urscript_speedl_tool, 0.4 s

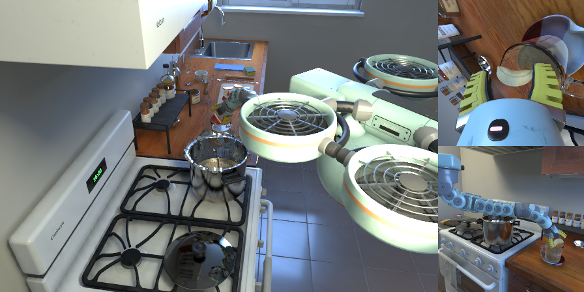R 4 846 1544, -45 77 46, 55 64 -54, 63. Camera 971, 0 55 83, 100 0 0

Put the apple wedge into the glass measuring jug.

speedl(in_tool([0.000, 0.000, 0.000, 0.00, 0.00, 0.00]), a=5)
rq_move(39)
